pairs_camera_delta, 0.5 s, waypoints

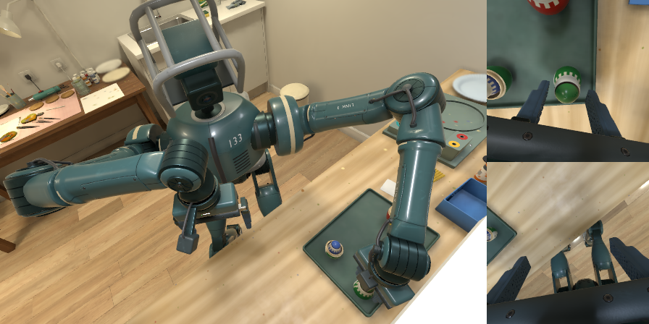R -50 140 477, 17 65 74, -98 20 5, 110. L 304 297 540, 15 64 75, 32 69 -65, 51. Base. Camera 1485, -17 -65 -74

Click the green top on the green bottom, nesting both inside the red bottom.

L: position x=+3 y=+12 z=+14 rotation rx=-0.1 ry=+0.0 rz=+0.0 | base forward=-1 left=+0 turn_left=+0.0
